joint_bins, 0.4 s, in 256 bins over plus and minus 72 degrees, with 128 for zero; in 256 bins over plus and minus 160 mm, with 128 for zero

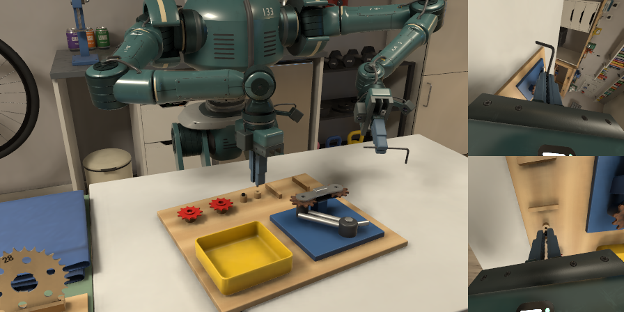R joints 77 30 -83 101 -101 93 -35, 443 -91 861, 0 0 -100, 97 25 0, 7. L joints 104 57 -126 126 9 -40 4, 515 160 926, 80 -35 -49, 45 -19 87, 3. Torso joints 346. Base. Camera 1187 -393 1271, -87 29 -41, 32 95 -1

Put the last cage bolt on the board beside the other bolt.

126 128 127 128 126 126 128 0 128 128 128 128 128 128 128 1 128 128 128 128
